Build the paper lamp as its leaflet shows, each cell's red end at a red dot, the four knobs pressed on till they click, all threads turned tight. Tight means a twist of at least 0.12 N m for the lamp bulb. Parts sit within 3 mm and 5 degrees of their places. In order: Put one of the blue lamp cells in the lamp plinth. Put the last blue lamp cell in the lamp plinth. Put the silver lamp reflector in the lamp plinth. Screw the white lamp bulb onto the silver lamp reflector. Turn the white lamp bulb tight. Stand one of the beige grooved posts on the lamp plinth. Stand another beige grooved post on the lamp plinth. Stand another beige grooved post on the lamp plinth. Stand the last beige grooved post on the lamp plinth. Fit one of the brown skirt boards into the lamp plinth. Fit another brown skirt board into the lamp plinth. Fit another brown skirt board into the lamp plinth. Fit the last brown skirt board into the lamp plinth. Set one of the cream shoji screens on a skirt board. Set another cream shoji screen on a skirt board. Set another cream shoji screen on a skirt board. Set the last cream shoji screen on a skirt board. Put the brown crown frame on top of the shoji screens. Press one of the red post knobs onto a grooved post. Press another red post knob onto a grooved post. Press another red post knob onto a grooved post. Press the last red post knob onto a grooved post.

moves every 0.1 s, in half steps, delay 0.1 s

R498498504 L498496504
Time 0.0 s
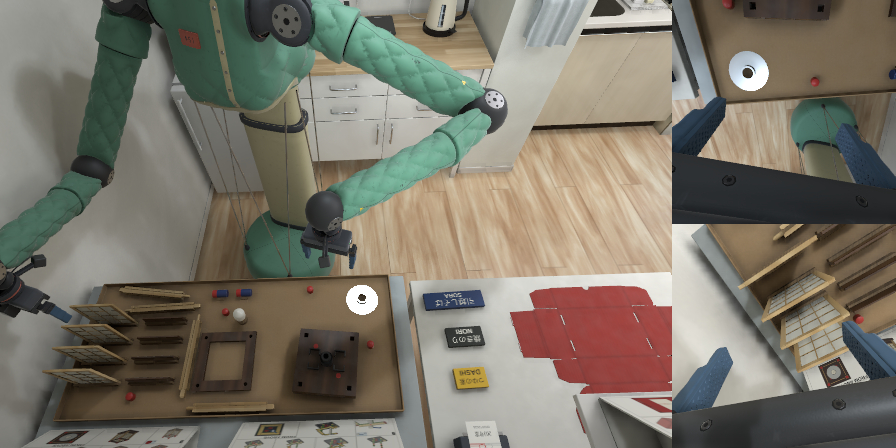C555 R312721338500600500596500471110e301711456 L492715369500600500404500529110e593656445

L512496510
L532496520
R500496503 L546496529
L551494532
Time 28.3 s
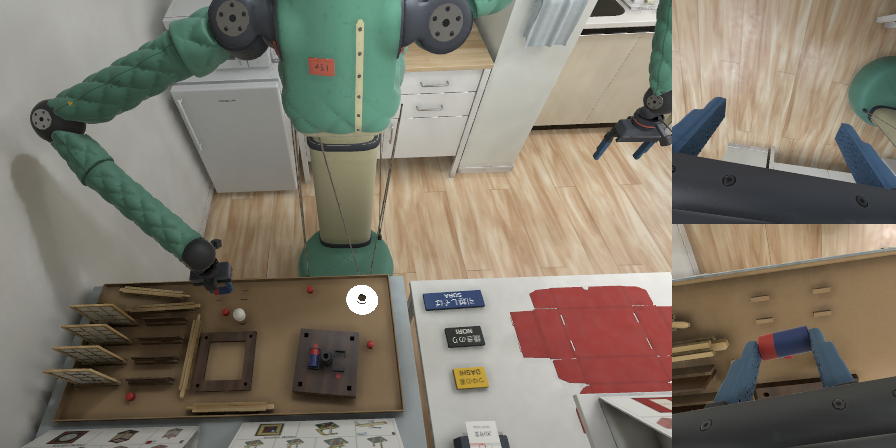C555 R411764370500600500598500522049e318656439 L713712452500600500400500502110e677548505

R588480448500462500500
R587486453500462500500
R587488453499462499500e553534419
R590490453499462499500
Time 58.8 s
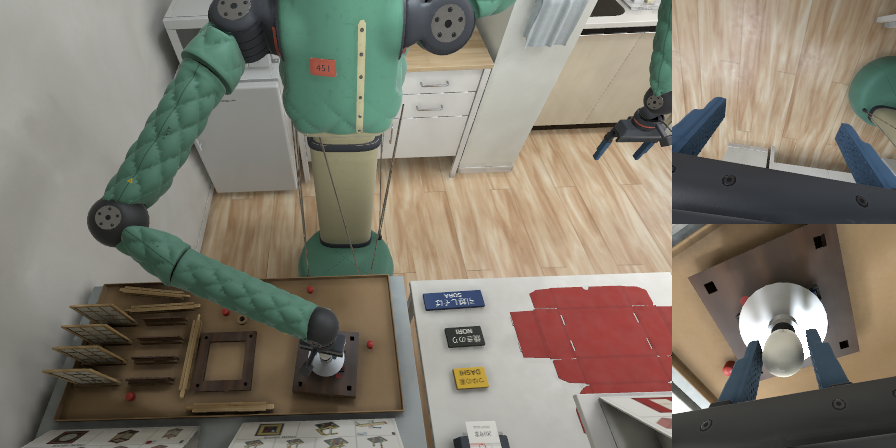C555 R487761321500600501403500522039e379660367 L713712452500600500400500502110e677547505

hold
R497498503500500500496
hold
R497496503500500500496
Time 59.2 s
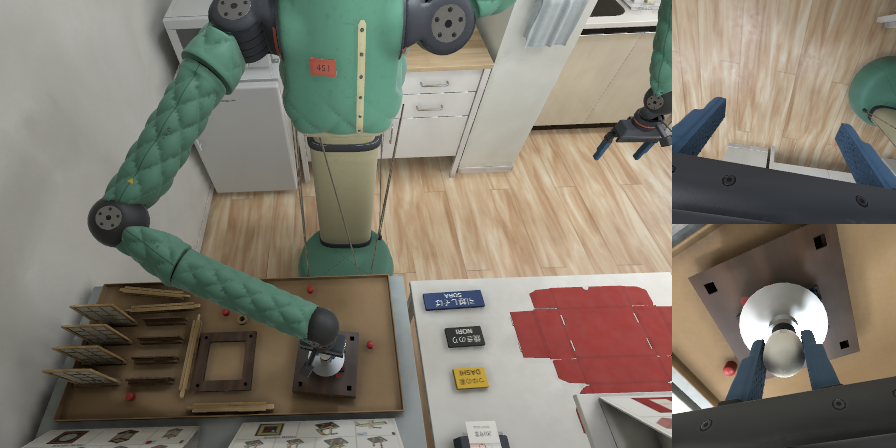C555 R487761321500600501402499522033e379660367 L713712452500600500400500502110e677547505

hold
R497496503500508500496
R497498503499544501500
R497498503499580501500e507526507
R497498503500598500500
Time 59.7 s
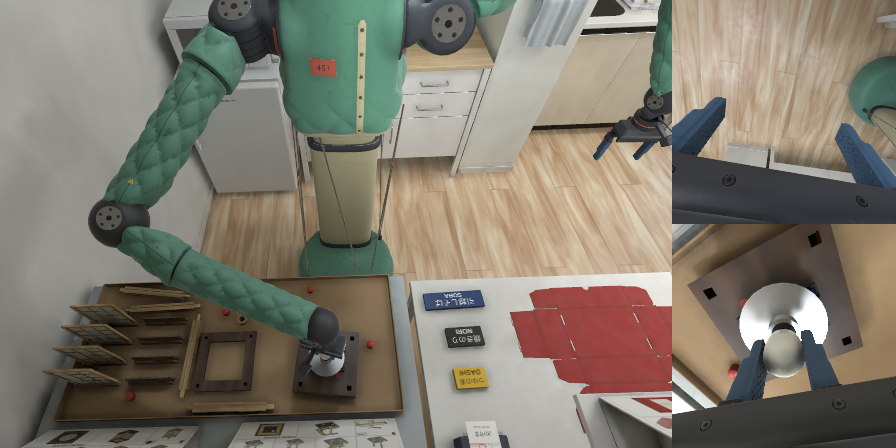C555 R487761321499600500410499543033e378663369 L713712452500600500400500502110e677547505

R497498503500602500500
R497498503500604500500e507534513
R497498503500604500500
R497498503500604500500
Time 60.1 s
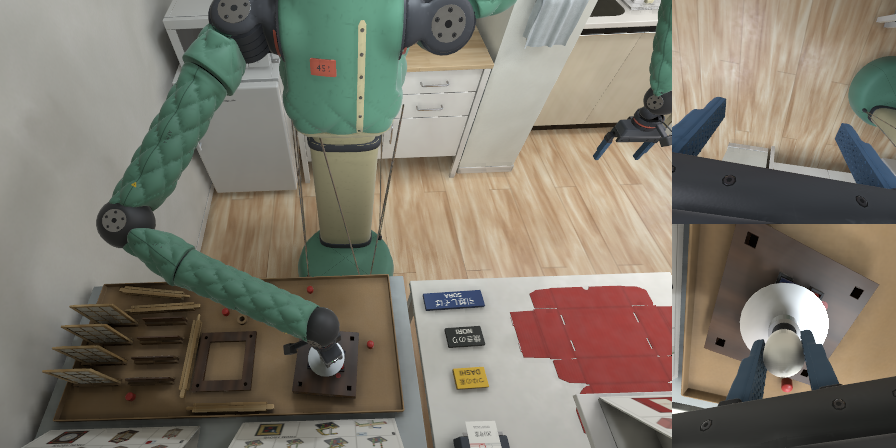C555 R487761321500600500466499594033e377670373 L713712452500600500400500502110e677547505

R497498503499600501500
R497498503499604501500e511536515
R497498503499602499500
R497498503499604499500
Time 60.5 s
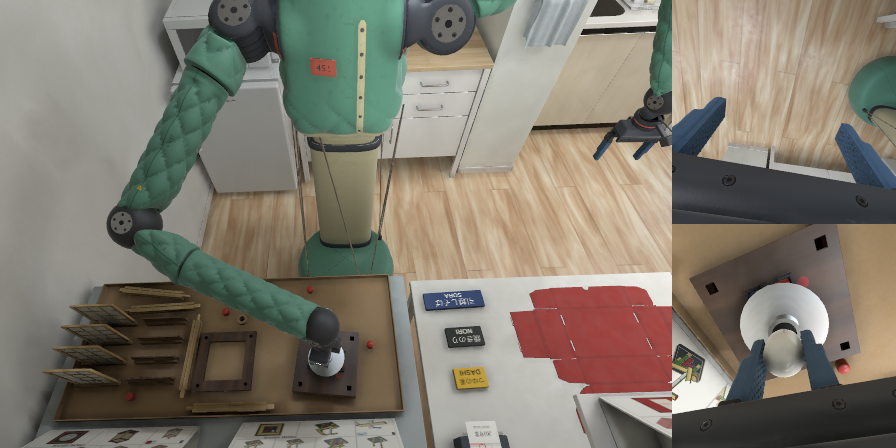C555 R487761321500600500549500587033e377678377 L713712452500600500400500502110e677547505

R497498503500604500500e512538516
R497498503500604500500
R498498504500602500500
R498498504500604500500
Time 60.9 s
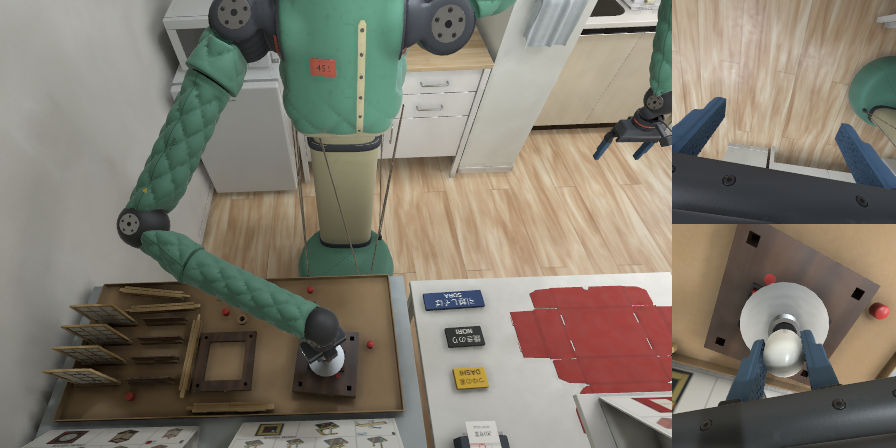C555 R487761321500600500596500528033e378686382 L713712452500600500400500502110e676547505

R498498504500604500500e519540521
R497498503500602500500
R497498503500604500500
R497498503500604500500e522544524
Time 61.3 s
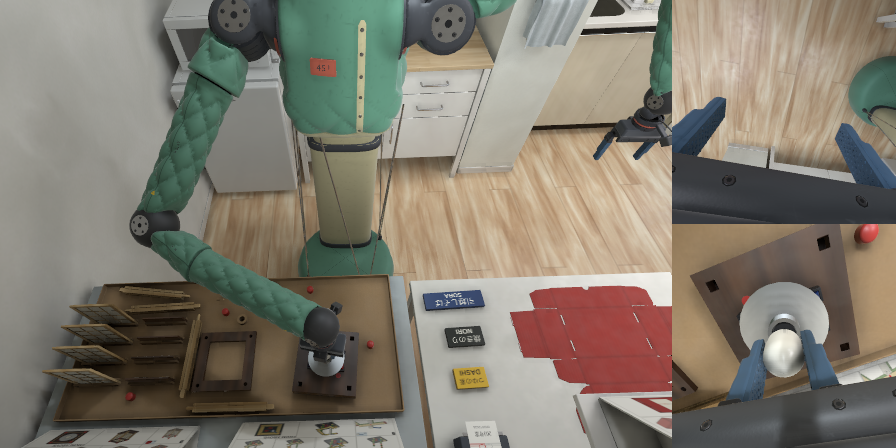C555 R487761321499600500592501461033e381695388 L713712452500600500400500502110e677547505

R497498503499602499500
R499498501499604499500
R497498503499602501500e530544527
R497498503499602501500
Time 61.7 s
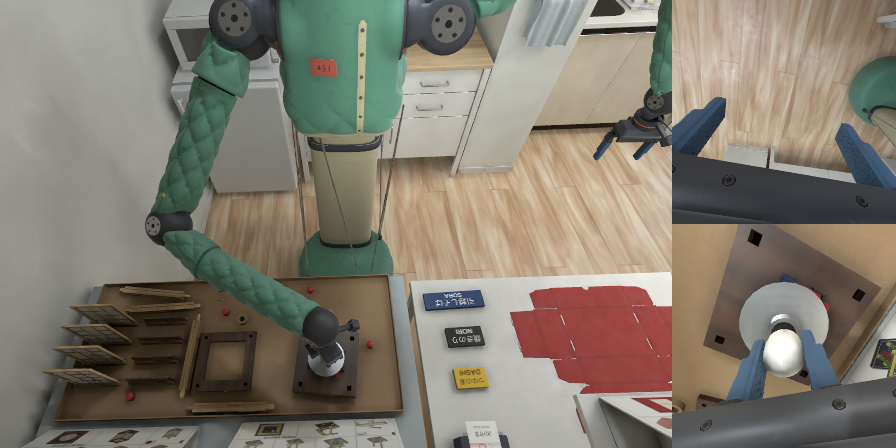C555 R487761321500600501539501408033e385705395 L713712452500600500400500502110e677547505

R497498503499596499500e533542527
R497498503499560499500
R497498503500520500500
hold
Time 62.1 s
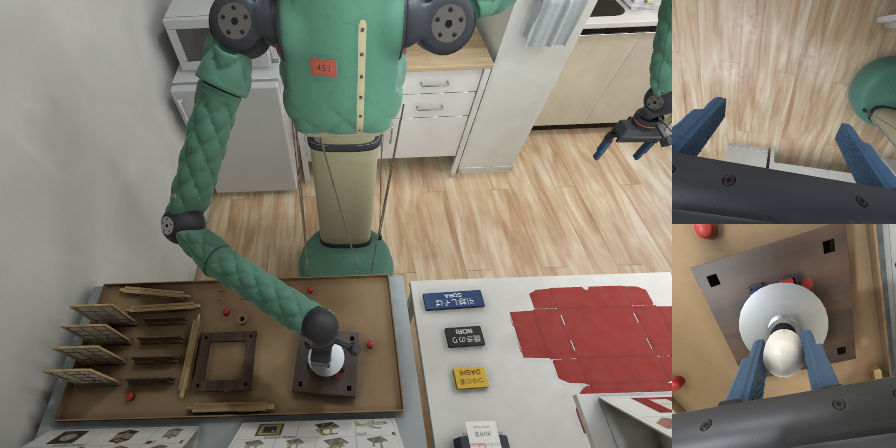C555 R487761321500600500484500401033e388710400 L713712452500600500400500502110e677547505

hold
R497498503499500501510
hold
R497498503500498500500
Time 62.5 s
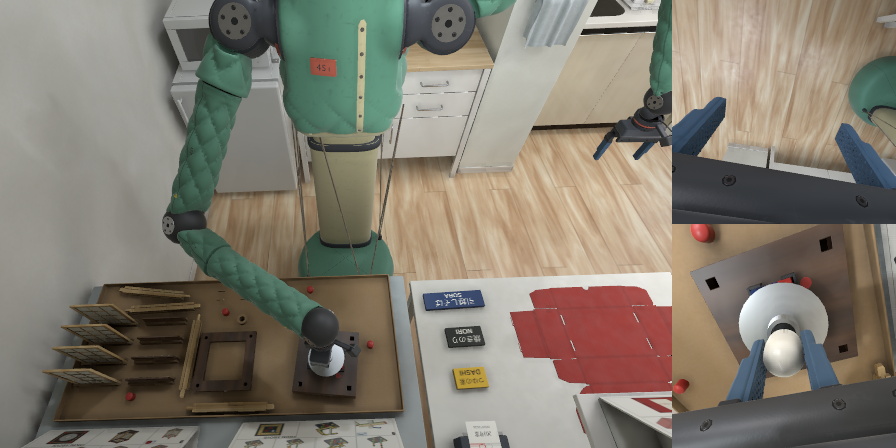C555 R487761321500600500483500401042e388711400 L713712452500600500400500502110e677547505

hold
R499498501500476500500
R500498503500436500500
R499496501500408500500e483456461
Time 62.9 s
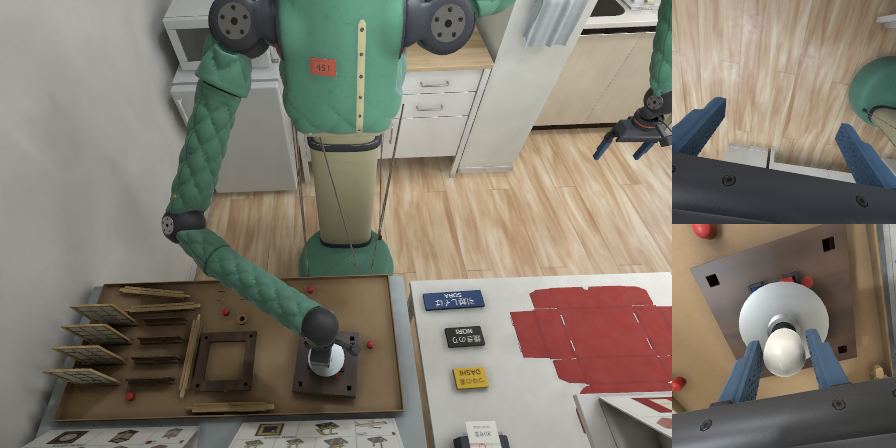C555 R487762321499600500497500400043e387708398 L713712452500600500400500502110e677547505

R499496501500398500500
R499496501501398499500
R499496501501396499500e489454461
R499496501500396500500
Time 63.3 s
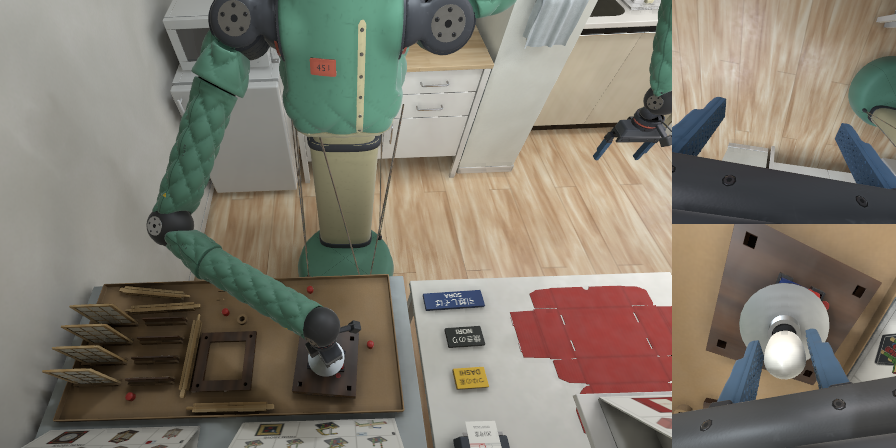C555 R487762321499600500567501426043e382698390 L713712452500600500400500502110e677547505

R499496501500396500500
R497496503501396499500e497458467
R497496503501398499500
R497498503501398499500
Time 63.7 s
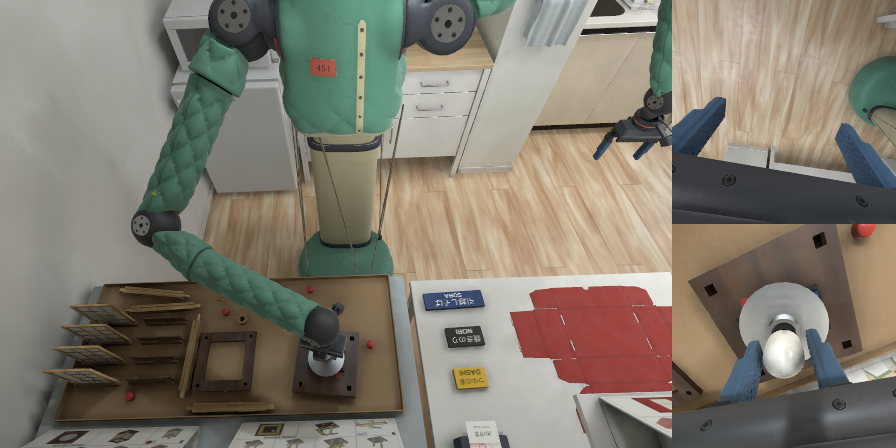C555 R487761321499600500600501505043e379688384 L713712452500600500400500502110e677547505

R500498503501400499500e504462469
R499496501500400500500
R499496501500398500500
R499496501500396500500
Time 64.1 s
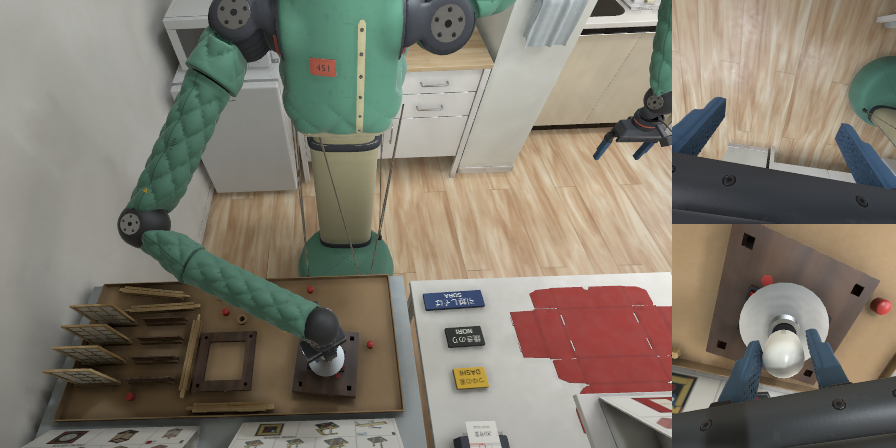C555 R487762321500600500569500573043e378680379 L713712452500600500400500502110e677547505

R499496501500398500500e508462471
R499496501500396500500
R497496503500398500500
R498498504501396499500
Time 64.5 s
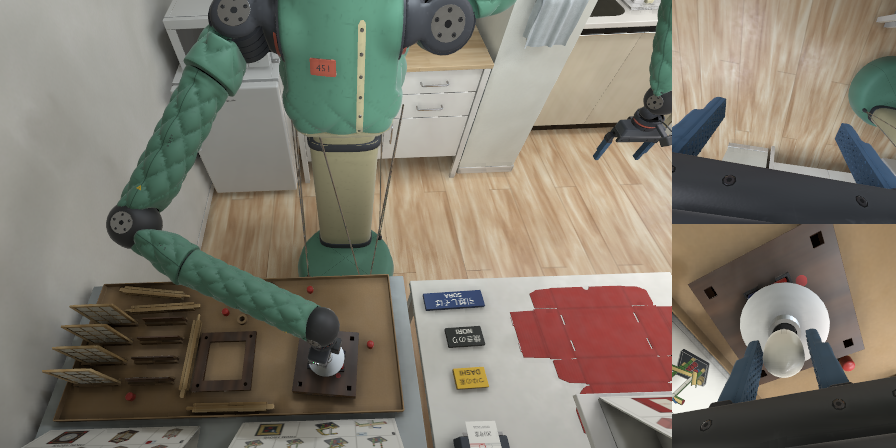C555 R487762321499600500508500600043e377672374 L713712452500600500400500502110e677547505

R497498503503398500500e514464474
R499496501500396500500
R499496501500398500500
R500496503500396500500
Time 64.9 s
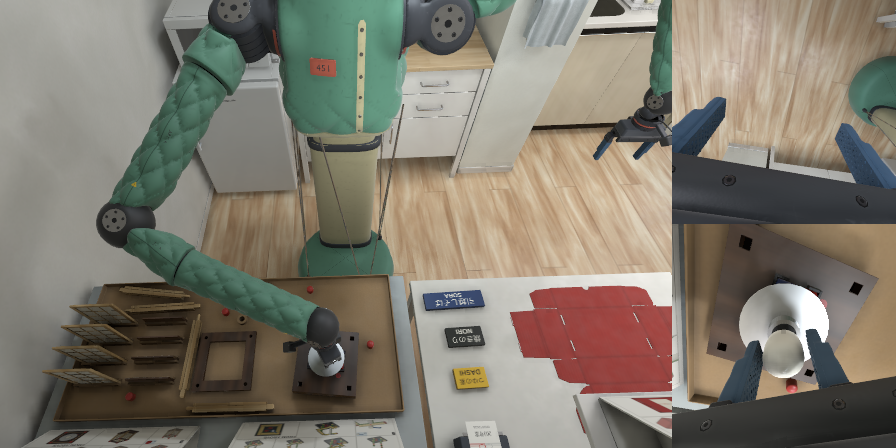C555 R487762321500600500436500577043e378665370 L713712452500600500400500502110e677547505

R499496501500398500500e515468478
R497498503500422500500
R497496503500460500500
hold
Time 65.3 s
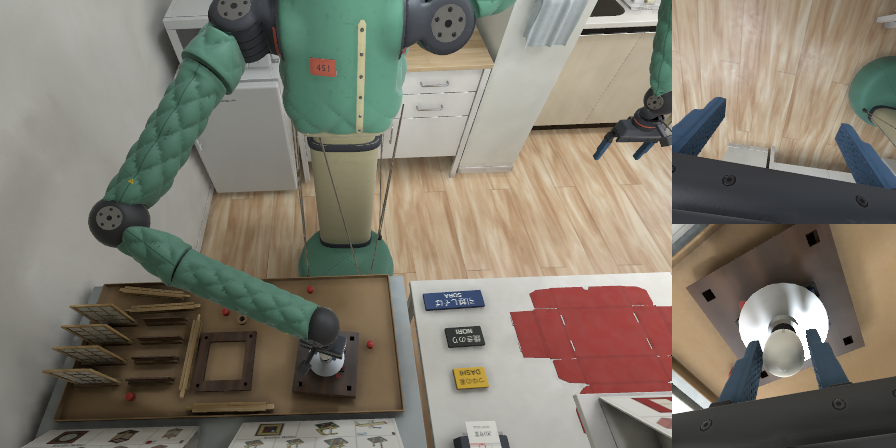C555 R487762321499600500403499523043e379660367 L713712452500600500400500502110e677547505

hold
R499498501
R499498501500502500496
hold
hold
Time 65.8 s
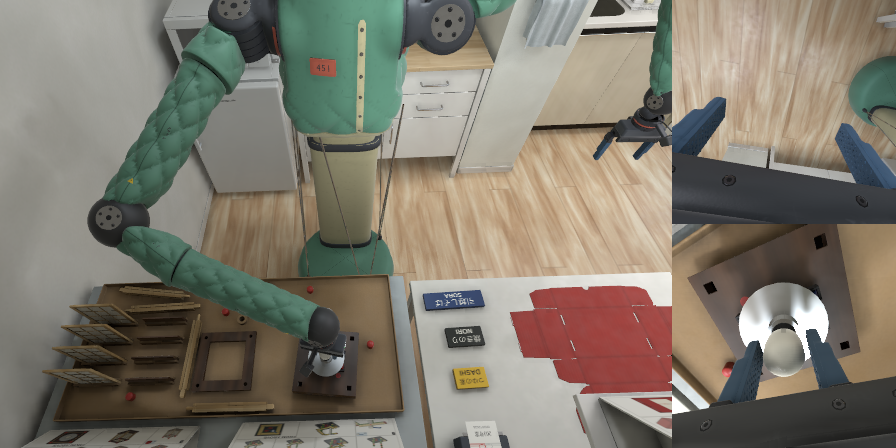C555 R487761321499600500403499522039e379660367 L713712452500600500400500502110e677547505

R499498501500500500496
hold
R497498503500500500496
hold
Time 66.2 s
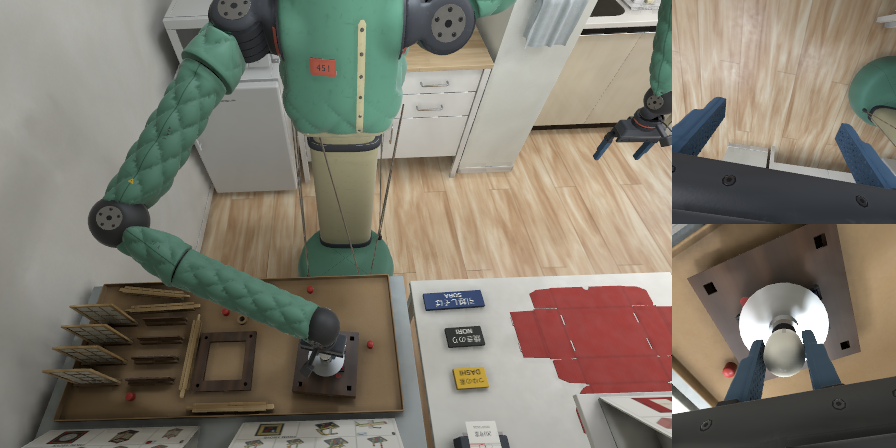C555 R487762321499600500403499522034e379660367 L713712452500600500400500502110e677547505

R499496501499500499496
hold
R499498501500500500496
R499498501500522500500
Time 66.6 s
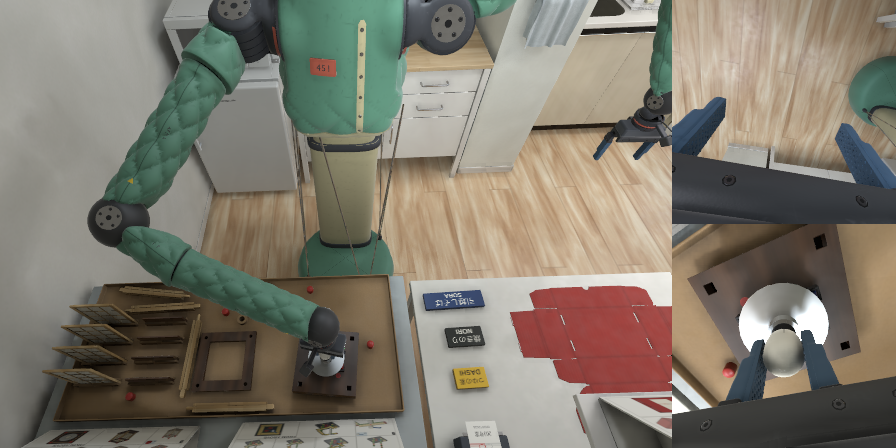C555 R487762321499600500403499522033e379660367 L713712452500600500400500502110e677547505

R499498501500564500500
R499498501500594500500e504530510
R497498503499602499500
R497498503499600499500
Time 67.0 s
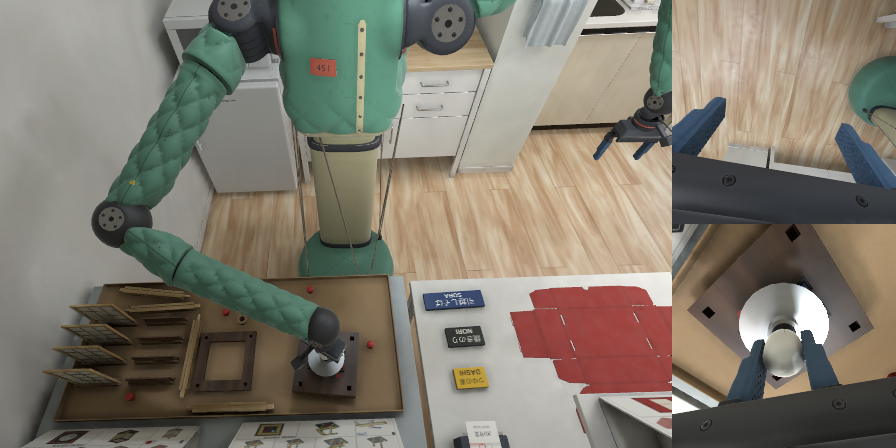C555 R487762321499600500432499574033e378665370 L713712452500600500400500502110e677547505

R497498503500602500500e507534513
R497498503500604500500
R497498503500604500500
R497498503500604500500
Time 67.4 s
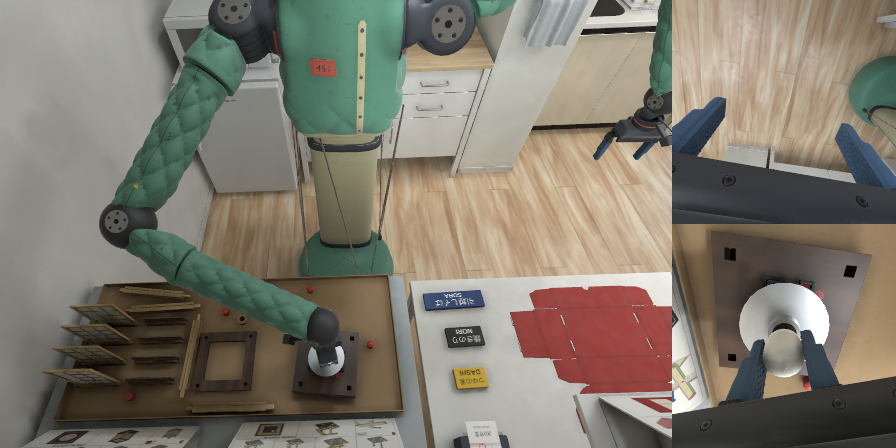C555 R487762321499600500494500600033e378673374 L713712452500600500400500502110e676547505

R497498503499602499500e509536516
R497498503499604499500
R497498503500604500500
R497498503500604500500
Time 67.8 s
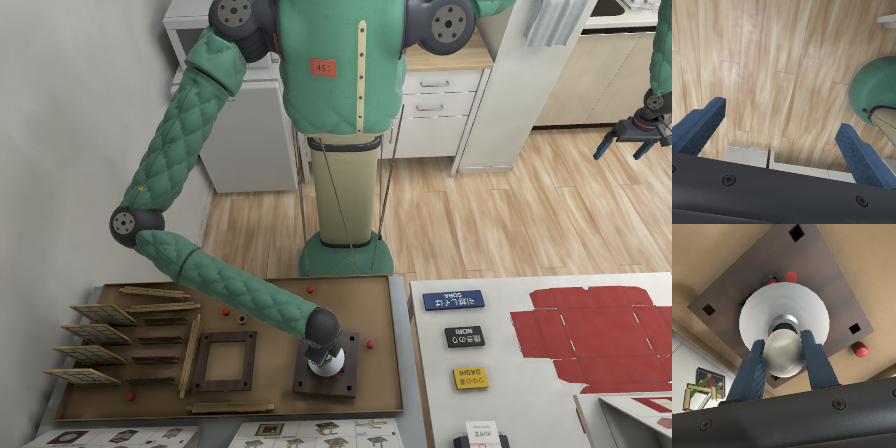C555 R487762321500600500572500569033e378681379 L713712452500600500400500502110e677547505

R498498504500602500500e515536516
R498498504500602500500
R498498504500602500500
R498498504500602500500
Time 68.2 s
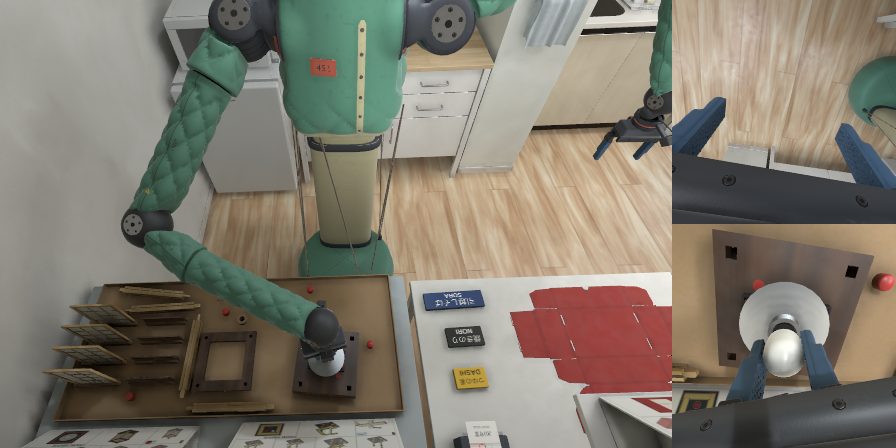C555 R487762321499600500600501499033e379689384 L713712452500600500400500502110e677547505

R498498504500602500500e519542521
R498498504500602500500
R498498504499602499500
R498498504499602499500e524542526
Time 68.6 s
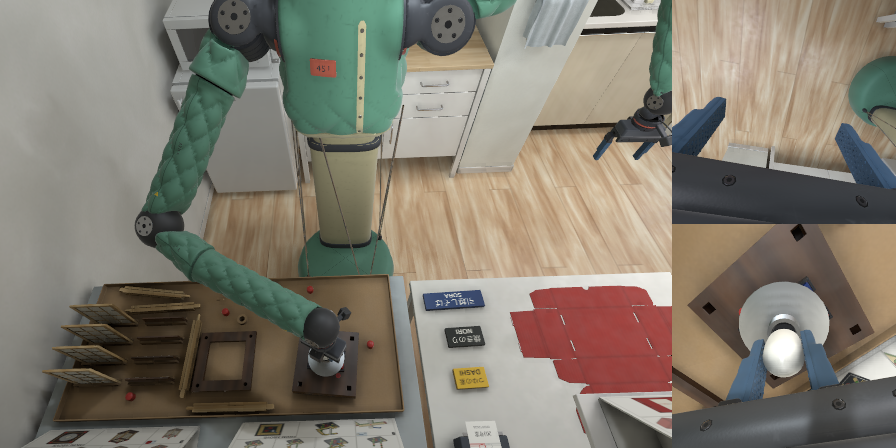C555 R487762321499600500571501430033e382699390 L713712452500600500400500502110e676547505

R498498504499604499500
R500498503499604499500
R500498503500602500500e534546528
R500498503500580500500
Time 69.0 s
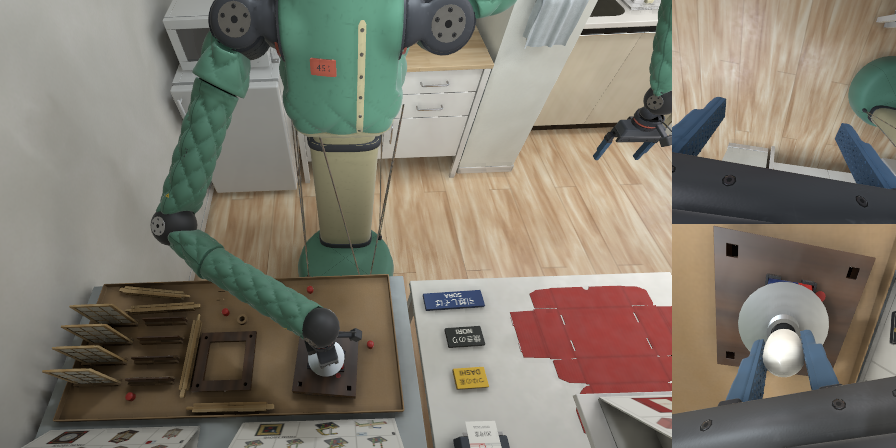C555 R487762321499600500510500401033e387708398 L713712452500600500400500502110e677547505

R500498503499538499500
hold
hold
R499498501500498500511
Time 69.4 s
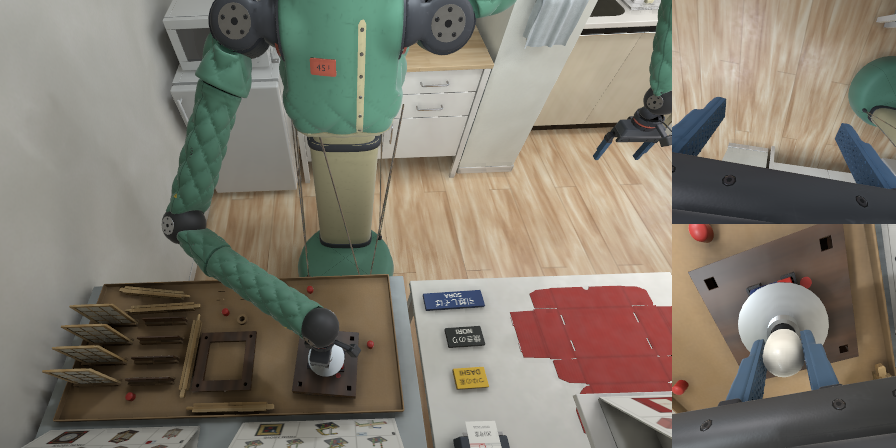C555 R487762321500600500484500401033e388710399 L713712452500600500400500502110e677547505

hold
hold
hold
R497498503500494500500
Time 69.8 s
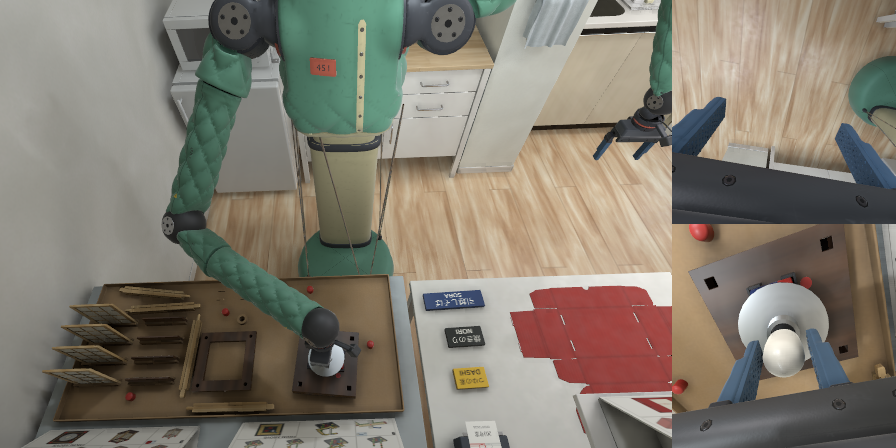C555 R487762321500600500484500401044e388710399 L713712452500600500400500502110e677547505

R497498503500458500500
R499496501500418500500e486462464
R499496501500400500500
R499496501501398499500e486454461
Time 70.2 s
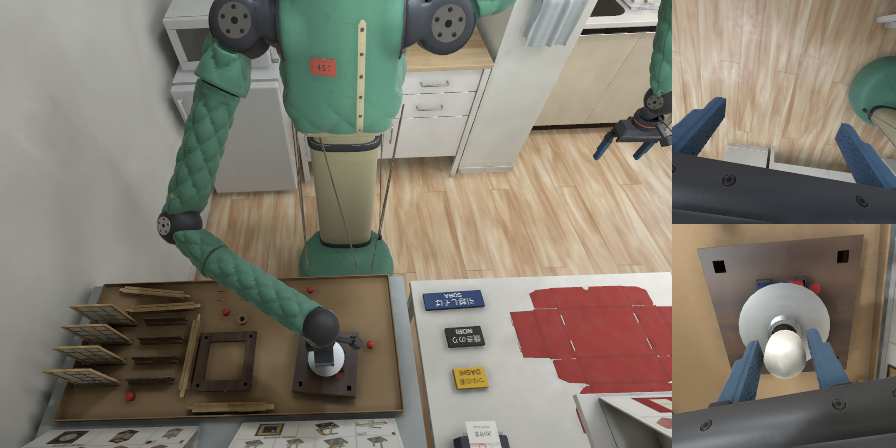C555 R487762321499600500525500403044e384704394 L713712452500600500400500502110e677547505

R499496501501398499500
R497496503500400500500e492456464
R498496504501396499500
R499496501501398499500
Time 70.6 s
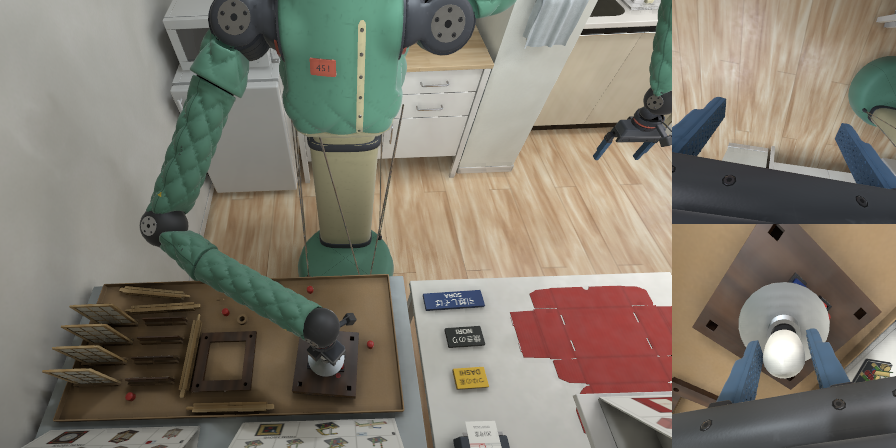C555 R487762321499600500585501448044e381694388 L713712452500600500400500502110e677547505

R499498501501396499500e499458466
R499498501501400499500
R497496500500396500500
R497496503500396500500e503460470
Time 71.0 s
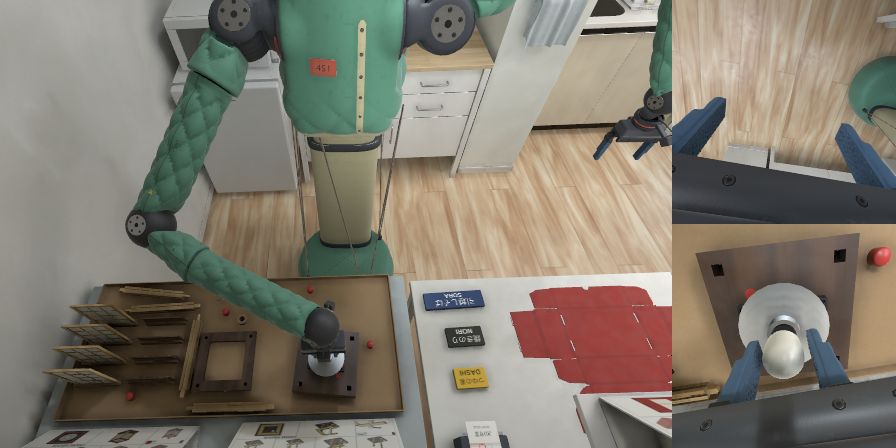C555 R487762321499600500597500523044e378685382 L713712452500600500400500502110e677547505

R500496503501398499500
R499496501501396499500
R497498503500398500500e507464472
R497496503500398500500
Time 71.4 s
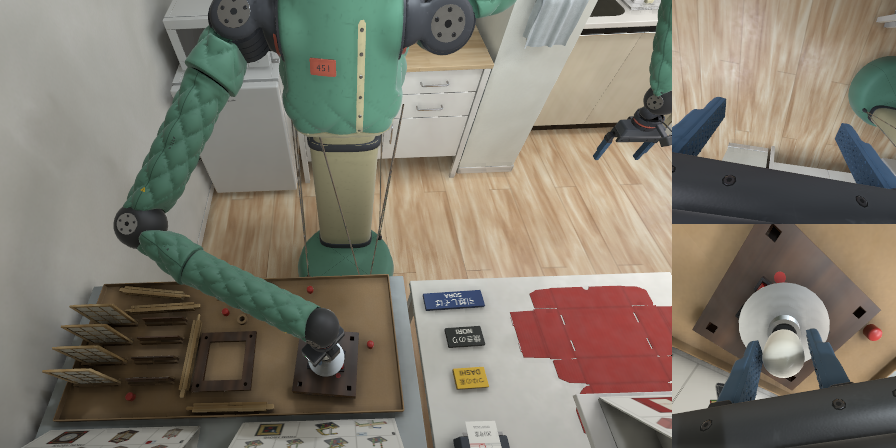C555 R487762321500600500553500585044e378677377 L713712452500600500400500502110e677547505

R500496503500400500500
R500496503500398500500
R499496501500396500500e512464475
R497498503501396499500
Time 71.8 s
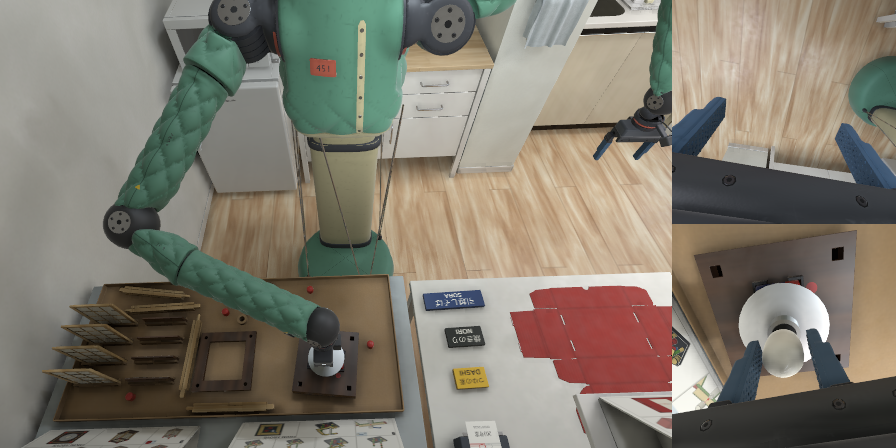C555 R487762321499600500479500598044e378669372 L713712452500600500400500502110e677547505

R499496501501398499500
R499496501500396500500e515468475
R499496501500396500500
R497496503500404500500
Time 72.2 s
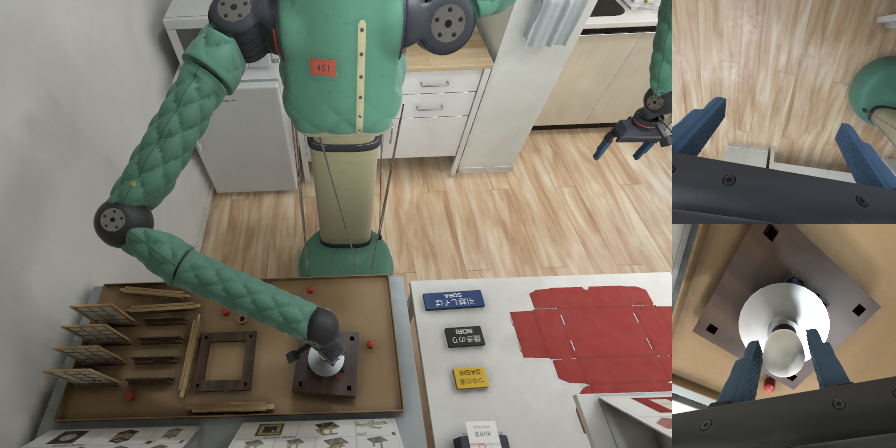C555 R487762321500600500417500555044e379662368 L713712452500600500400500502110e677547505

R497498503500442500500
R499498501500480500500
R497498503
hold
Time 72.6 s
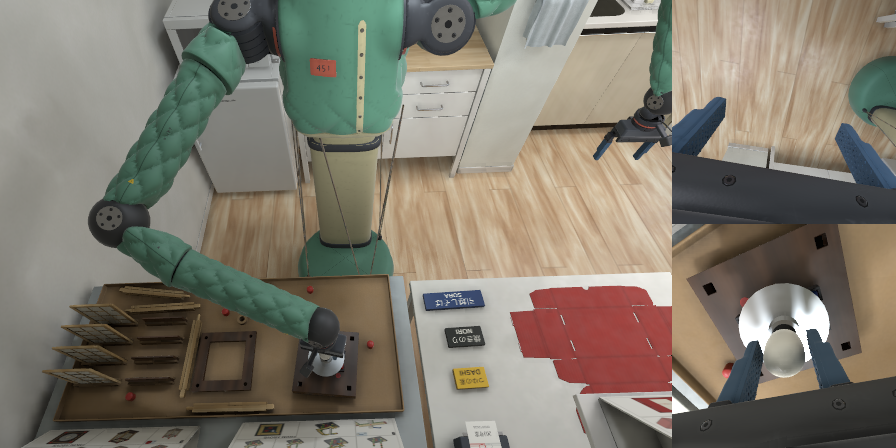C555 R487762321499600500402499522044e379660367 L713712452500600500400500502110e677547505

hold
hold
R499498501500500500496
hold
R499498501500500500496
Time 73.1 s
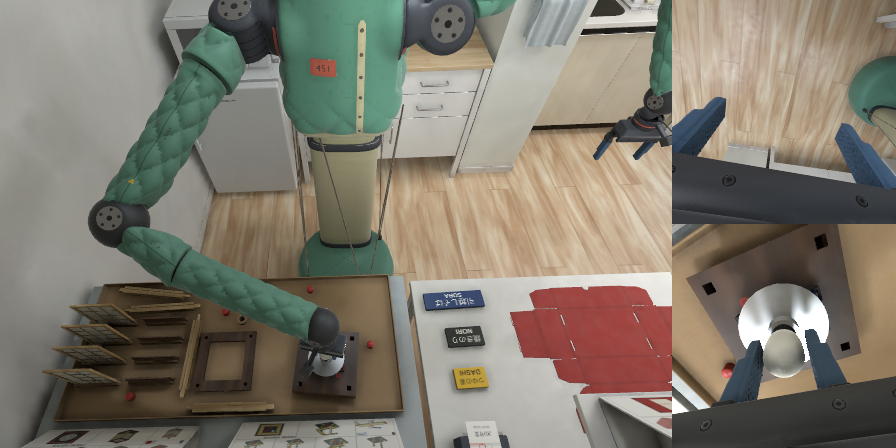C555 R487762321499600500402499522040e379660367 L713712452500600500400500502110e677547505

hold
R497496503499500499496
hold
R497496503500500500496
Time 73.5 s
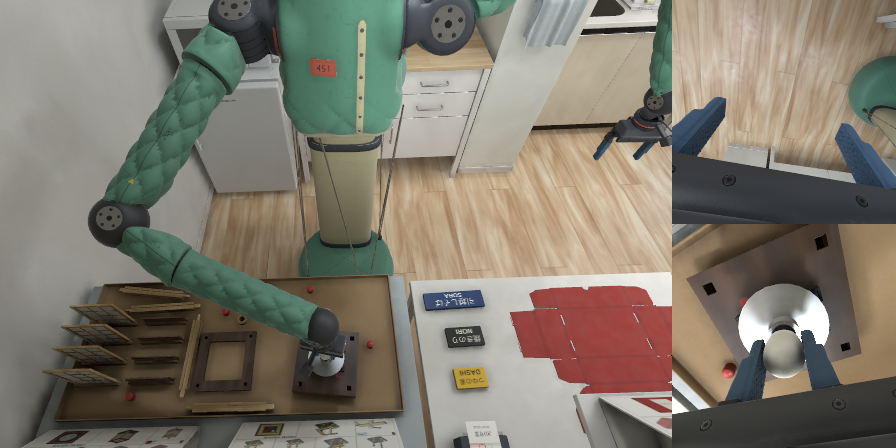C555 R487762321500600500402500522034e379660367 L713712452500600500400500502110e677547505

hold
R498496504500526500496
R498496504500568500500e507520505
R498496504500598500500
R498498504500610500500
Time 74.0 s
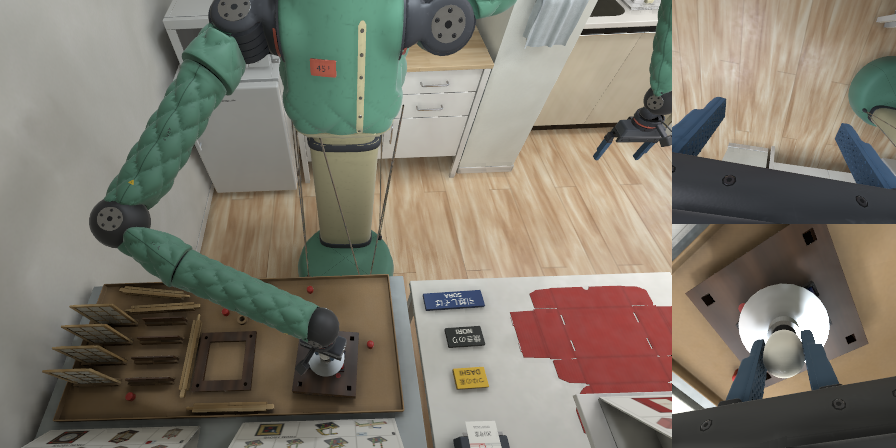C555 R487762321499600500420500560033e378663369 L713712452500600500400500502110e676547505

R498498504500612500500e507534513
R500498503500610500500
R500498503500608500500
R500498503499610499500
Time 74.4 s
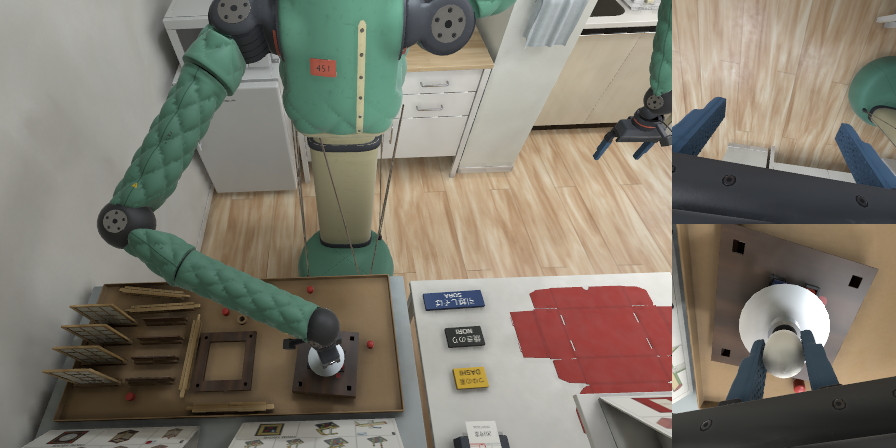C555 R487762321499600500480500598033e378671373 L713712452500600500400500502110e677547505

R499498501499612499500
R497498503499610499500e511540517
R498498504499608499500
R500498503500610500500
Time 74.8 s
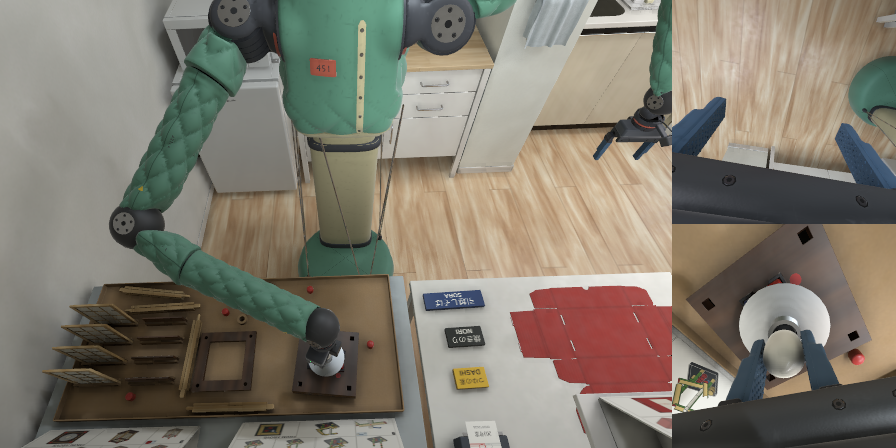C555 R487762321500600500558500581033e378680378 L713712452500600500400500502110e677547505

R500498503500610500500e515542519
R500498503499610499500
R499498501499610499500
R497498503500610500500e519544523
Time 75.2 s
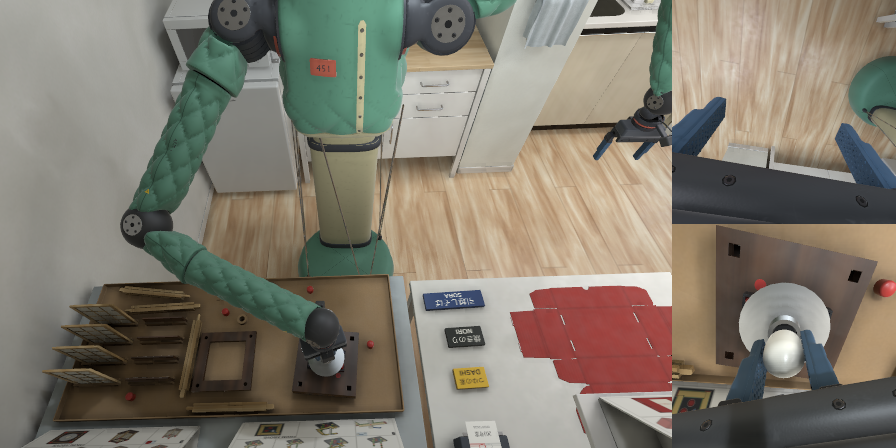C555 R487762321499600500599501512033e379689384 L713712452500600500400500502110e677547505

R497498503500596500500
R499498501499568499500
R499498501499552499500
R499498501499546499500e514518506
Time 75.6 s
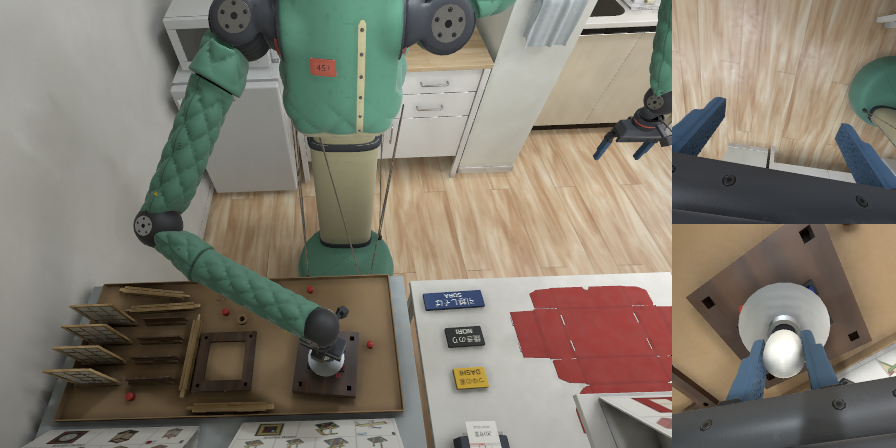C555 R487763321499600500587501452033e381696388 L713712452500600500400500502110e677547505

R497498503499546499500
R499498501499544499500
R499498501499538499500
R497498503499528499500
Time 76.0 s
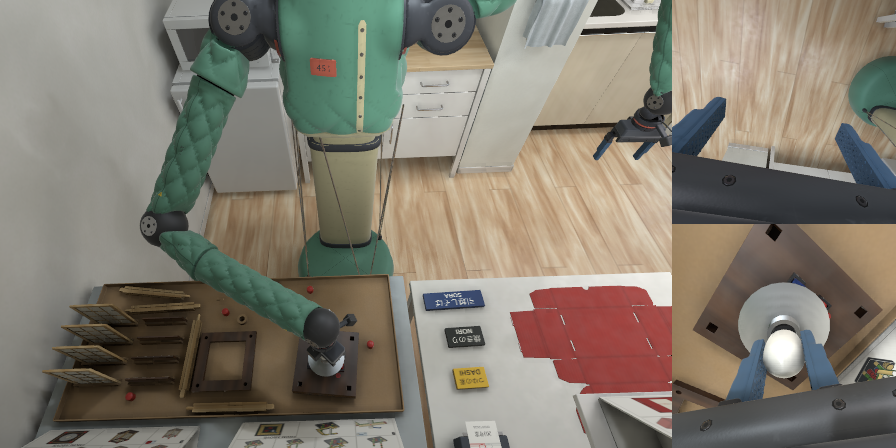C555 R487763321499600500567501426033e382699391 L713712452500600500400500502110e677547505

R497498503500488500500
hold
hold
hold
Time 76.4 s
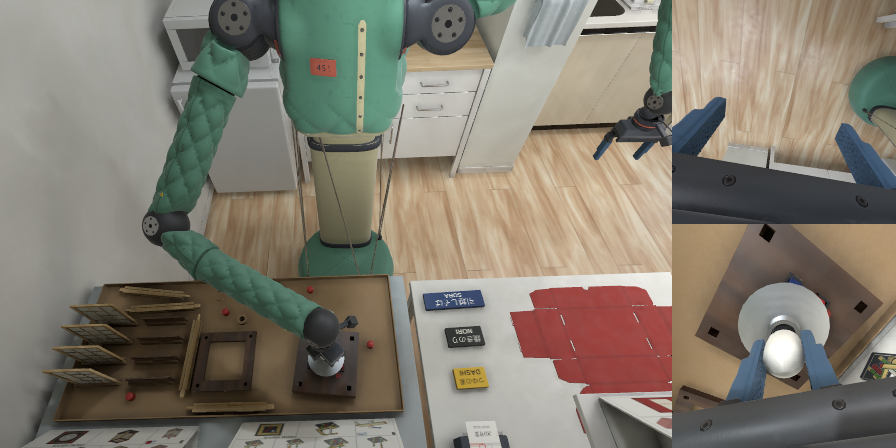C555 R487763321499600500568501427033e382699391 L713712452500600500400500502110e677547505

hold
R497498503500512500500
R497498503500526500500
R497498503500532500500
R497498503500530500500e514508501
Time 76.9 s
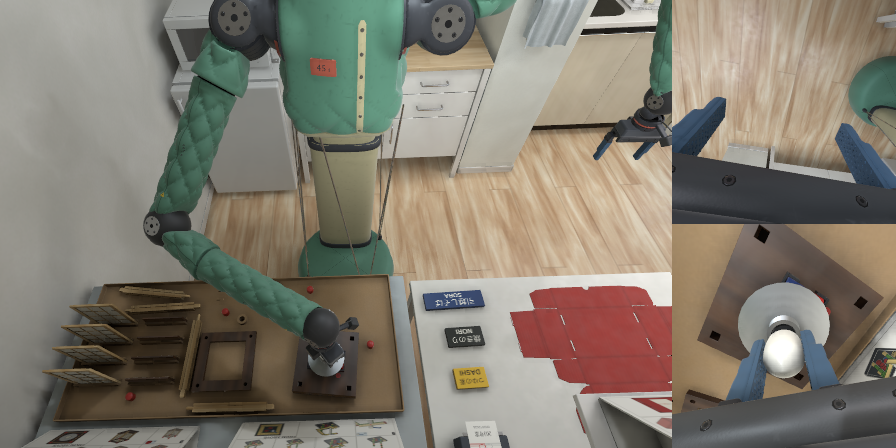C555 R487763321499600500556501417033e383701392 L713712452500600500400500502110e677547505

R497498503500520500500
hold
hold
hold
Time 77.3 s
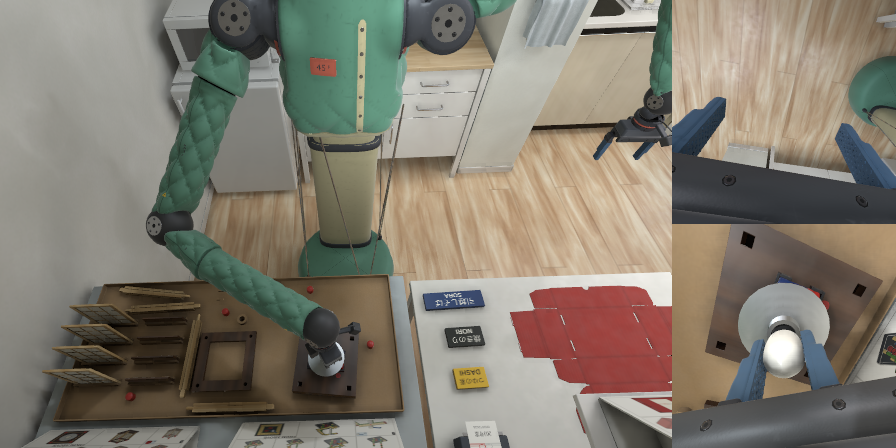C555 R487763321499600500550501413033e383701393 L713712452500600500400500502110e677547505

R497498503500502500513
hold
hold
R499496501
R499484501
